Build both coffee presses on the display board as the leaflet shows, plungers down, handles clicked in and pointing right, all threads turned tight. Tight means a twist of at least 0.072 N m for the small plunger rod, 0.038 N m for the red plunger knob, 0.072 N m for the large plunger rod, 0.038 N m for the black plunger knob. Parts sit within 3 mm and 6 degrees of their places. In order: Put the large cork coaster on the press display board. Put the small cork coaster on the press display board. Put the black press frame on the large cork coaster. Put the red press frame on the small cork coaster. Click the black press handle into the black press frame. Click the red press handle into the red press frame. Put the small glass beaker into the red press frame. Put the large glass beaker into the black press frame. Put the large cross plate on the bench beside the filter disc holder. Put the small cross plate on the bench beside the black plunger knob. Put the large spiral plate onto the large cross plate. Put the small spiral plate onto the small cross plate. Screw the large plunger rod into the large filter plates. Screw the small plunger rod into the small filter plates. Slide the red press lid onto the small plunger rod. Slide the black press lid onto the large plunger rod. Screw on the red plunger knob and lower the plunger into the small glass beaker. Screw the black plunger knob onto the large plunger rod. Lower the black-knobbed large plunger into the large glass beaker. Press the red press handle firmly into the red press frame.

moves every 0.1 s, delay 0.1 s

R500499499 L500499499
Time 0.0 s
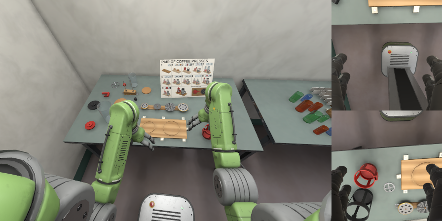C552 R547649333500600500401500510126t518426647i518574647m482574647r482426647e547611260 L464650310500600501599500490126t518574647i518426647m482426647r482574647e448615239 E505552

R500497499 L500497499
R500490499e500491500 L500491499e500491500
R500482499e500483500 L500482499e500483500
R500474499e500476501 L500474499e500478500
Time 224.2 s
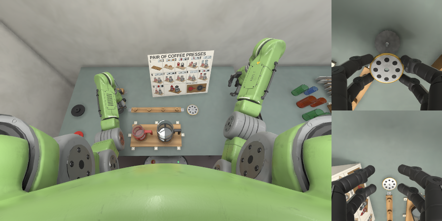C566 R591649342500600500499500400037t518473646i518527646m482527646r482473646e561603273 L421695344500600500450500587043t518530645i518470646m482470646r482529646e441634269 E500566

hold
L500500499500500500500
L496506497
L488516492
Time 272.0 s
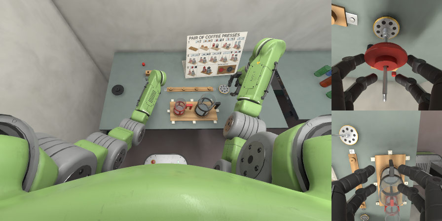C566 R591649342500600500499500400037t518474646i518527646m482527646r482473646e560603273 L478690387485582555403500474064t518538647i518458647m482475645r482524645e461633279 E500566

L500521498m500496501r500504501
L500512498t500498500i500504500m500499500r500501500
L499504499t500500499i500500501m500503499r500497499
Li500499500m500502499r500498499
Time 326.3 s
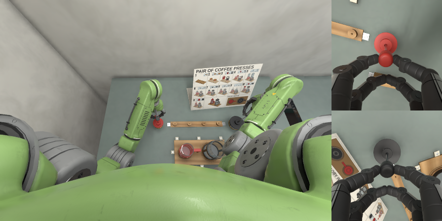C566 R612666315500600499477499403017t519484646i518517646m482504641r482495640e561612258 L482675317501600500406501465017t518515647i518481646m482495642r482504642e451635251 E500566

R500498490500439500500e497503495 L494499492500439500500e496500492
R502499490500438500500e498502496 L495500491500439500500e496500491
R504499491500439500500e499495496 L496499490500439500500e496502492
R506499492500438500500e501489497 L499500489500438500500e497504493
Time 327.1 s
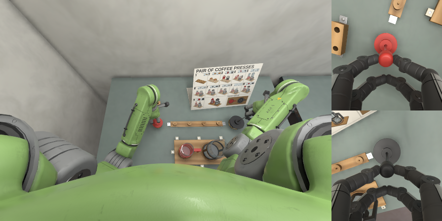C566 R615667310500600500596500471017t519484645i518517646m482504641r482495640e560609255 L480675312500600500530500405017t518515647i518481646m482495642r482504642e449638246 E500566

R492503503500546500500 L497504506500547500500
R492503505500559500500 L498504508500560500500
R493503507500562500500 L501504508500562500500
R495503509500563501500 L503504508500563500500
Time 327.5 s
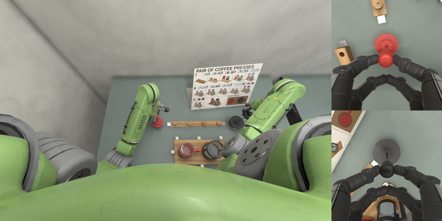C566 R613667312501600501561500421017t519484645i518517646m482504641r482495640e560612256 L480676315501600501468501405017t518515646i518481646m482495642r482504642e450637248 E500566

R496503509500563501500 L504504507500563501500
R499503509499563501500t500538476i501447456 L506504506500563501500
R501503509499563501500 L508504504500563501500
R503503508500562501500 L509504502500563500500
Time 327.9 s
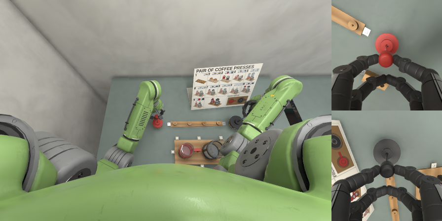C566 R612667315501600500479500402017t519484645i518517646m482504641r482495640e561616259 L482676318501600500407501463017t518515646i518481646m482495642r482504642e451634250 E500566

R504503507500563500500 L509504500500563500500
R506503505500563501500 L509504498500563500500
R507503504500563501500 L509504496500563500500e500491497
R508503502500563501500 L508504494500563500500e499491495
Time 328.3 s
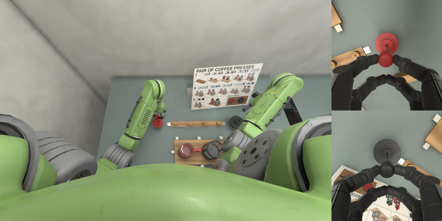C566 R615667318500600500411500454017t519484645i518517646m482504641r482495640e564620262 L486676318500600499412500548017t518515646i518481646m482495642r482504642e452631252 E500566

R508503500500562500500 L507504492500562500500e498492493
R508503497500562500500 L505504491500562499500e497494492
R507503495500563501500 L503504490500563499500e496494491
R507503494500563501500 L501504489500563499500e495493490
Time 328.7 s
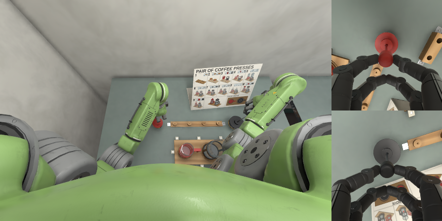C566 R618668318500600500407500537017t519484645i518517646m482504641r482495640e567623264 L489676316499600500479500598017t518515646i518481646m482495642r482504642e452627250 E500566

R505503493500563500500 L499504489500563500500
R503503491500563500500 L497504489499563500500
R502503490500563500500 L495504490499563500500
R499503490500563500500 L493504492499563499500
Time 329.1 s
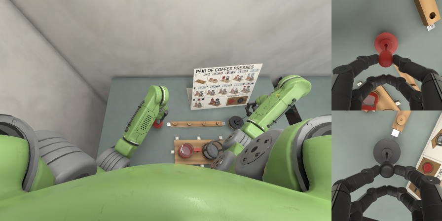C566 R621668315500600500469500595017t519484645i518517646m482504641r482495640e568627264 L488676312499600500561501579017t518515646i518481646m482495642r482504642e450624247 E500566

R497503490500563500500e496507493 L492504493499563499500e496497494
R495503490500562500500 L490504495499563500500
R494503491500562500500 L490504496499563500500
R492503493500563500500 L489504499499563500500e496488493
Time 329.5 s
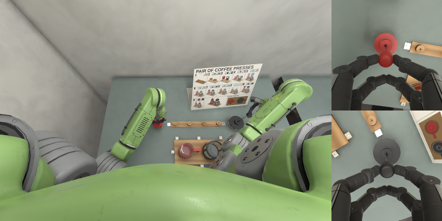C566 R620668311500600501552499585017t519485645i518517646m482504641r482495640e567630262 L485677310499600501600501504017t518515646i518481646m482495642r482504642e448622243 E500566

R491503494500563500500 L490504501499563500500e498487496
R489503496499563500500 L491504503499563500500e499490498
R490503498499559501500 L492505504499559500500e500498500
R493503499499539501500 L494505502499539500500e501502501
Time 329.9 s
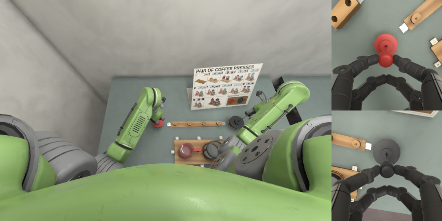C566 R617667310501600501599499515017t519485645i518517646m482504641r482495640e565633260 L482676311500600501568501426017t518515646i518481646m482495642r482504642e447617242 E500566

Re495495496
hold
R498503499500501500500e497497498 L499504499499501501500e500502500
Re498500498 Le500501501
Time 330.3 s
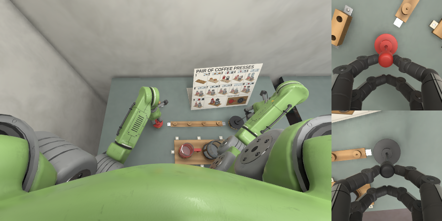C566 R616667309500600501600500492017t519485645i518517646m482504641r482495640e564633260 L481676311501600501549501413017t518515646i518481646m482495642r482504642e447617241 E500566

hold
hold
R499499500 L499500499
R499496500499496500500 L500496498499497501500
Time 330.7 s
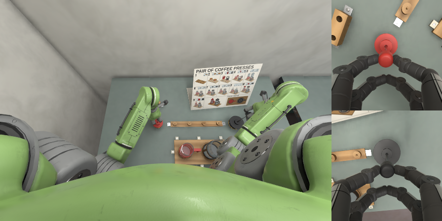C566 R616668310500600501600500491017t519485645i518517646m482504641r482495640e564633259 L481676312501600501549501413017t518515646i518481646m482495642r482504642e447617242 E500566

R503495500499476500500 L503496497500477500500
R506496500500454500500 L505497495500454500500
R508498500500442500500 L506498494500442500500
R507498502500439500500 L508499495500439500500
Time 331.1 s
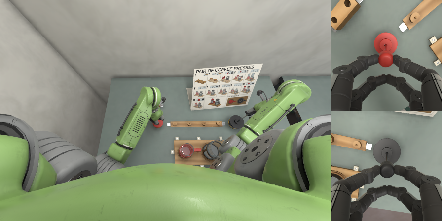C566 R617667309500600500594500534017t519484646i518517646m482504641r482495640e564630259 L482675310500600500580500440017t518515647i518481646m482495642r482504642e447618241 E500566

R506499504500439500500 L509499497500438500500
R505499506501439500500 L508500500500438500500
R503499508501439500500 L508500502500439500500
R502499508501439500500i501447455 L507500504500439500500
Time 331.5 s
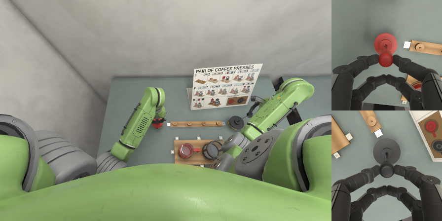C566 R620667312499600500535500594017t519484646i518517646m482504641r482495640e566626261 L486675309500600500597500523017t518515647i518481646m482495642r482504642e447622243 E500566

R499499508500439500500 L506499505500439500500
R497498508500439500500 L504499506500439500500
R495498507500439500500 L502499507500439500500
R494498506501438500500 L501499508500439500500
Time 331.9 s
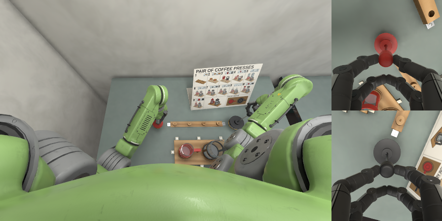C566 R620667315499600499451500587017t519484646i518517646m482504641r482495640e567622263 L488675312500600500546501589017t518515647i518481646m482495642r482504642e450626246 E500566

R492499505501438500500 L499500509500438500500
R491499504501439500500 L497500508500438500500
R490499502500439500500 L494500507500439501500
R489498499500439500500 L493499506500439501500
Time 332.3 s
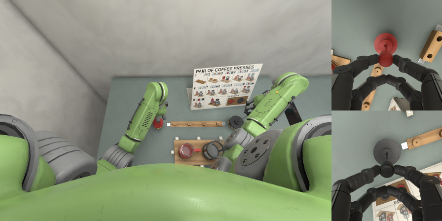C566 R617667318499600500402499519017t519484646i518517646m482504641r482495640e566619263 L488675316500600499461501592017t518515647i518481646m482495642r482504642e451630250 E500566

R490498497500439500500 L491499505500439500500i499549466m500534475
R490499496501438500500 L490499503501438500500
R491499494500439500500 L490499501500439500500
R492499492500439500500 L490499499500439500500
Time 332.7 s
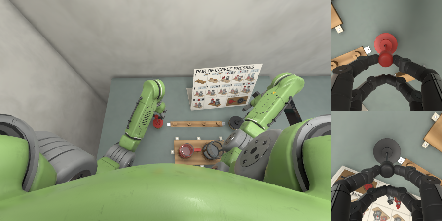C566 R614667317500600500422500437017t519484646i518517646m482504641r482495640e563616261 L485675318500600500404500530017t518515647i518481646m482495642r482504642e452633251 E500566

R494498491500439500500e493489492 L490500497500439500500
R496499490500438500500e494493492 L490500495500438501500
R498499490501439500500e495498493 L492499493500438500500e497503495
R500499490501439500500e497503494 L493499492500439500500e496499491
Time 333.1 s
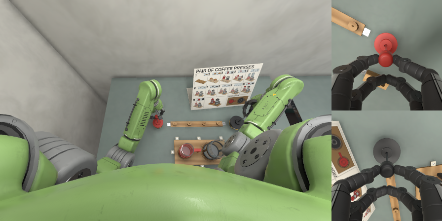C566 R612666314500600499498499400017t519484646i518517646m482504641r482495640e560612258 L481674317500600500416500446017t518515647i518481646m482495642r482504642e451636251 E500566

R502498490500439500500e498502496 L495499490500439500500e496498490
R504499490500438500500e499500497 L497500490500438500500e496501491
R506498492500438500500t499538475i501447455e500491498 L499500490500439500500e497504493
R506500494500442500500i501447455e501488498 L500500491500443500500e498506495
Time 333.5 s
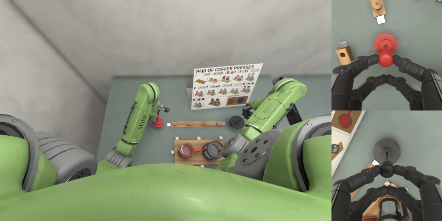C566 R613666310500600500575500434017t519484646i518517646m482504641r482495640e559613256 L480675314500600500487500401017t518515647i518481646m482495642r482504642e449636247 E500566

R504503496500463500500t500538475i501447455 L501504493500463500500
R500506498500489500500 L500507497500489500500i499549466r500466474
R496505501500522499500 L499506502500521500500i499549466
R493504503500547500500 L497505506500546500500i499549466
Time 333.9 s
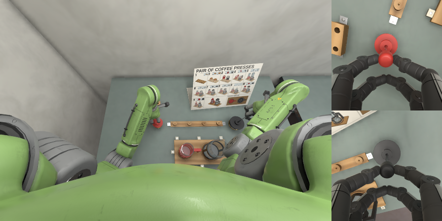C566 R615667310500600500595500468017t518484645i518517645m482504641r482495640e560610256 L480676312500600501526501403017t518515646i518481646m482495642r482504642e449638246 E500566

R492504506500559500500i501447456 L499505508499560500500i499549465m500534474r500465473
R493504508500562501500 L501504509499563501500i499549465
R495504509499563501500 L503504509500563501500i499549465
R497504510499563501500 L505504507500563501500i499550465
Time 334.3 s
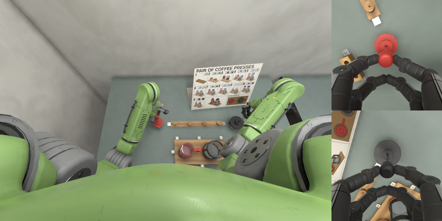C566 R613667312501600501542500409017t518485645i518517645m482504641r482495640e560614256 L481676316501600500448501414017t518515646i518481646m482495642r482504642e450636249 E500566

R499504510500563501500 L506504505500563501500t500465479i499549465
R501504509500562501500 L508504504500563500500i499550465m500535474
R503504508500562501500 L509504502500563500500i499550465
R505504507500563501500 L509504500500563500500i499550465
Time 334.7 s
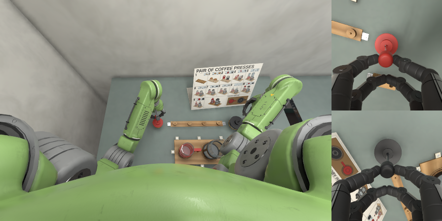C566 R613667316501600500458500409017t518485645i518517645m482504641r482495640e562618260 L483676318501600500401501485017t518515646i518481646m482495642r482504642e451633251 E500566

R507504506500563501500 L509504498500562500500i499549465
R508504504500563501500 L509504496500562500500i499549465
R508504502500562500500 L508504494500563500500i499549465m500534474e499491496
R508504500500562500500 L507504492500563500500i498549465e498491494
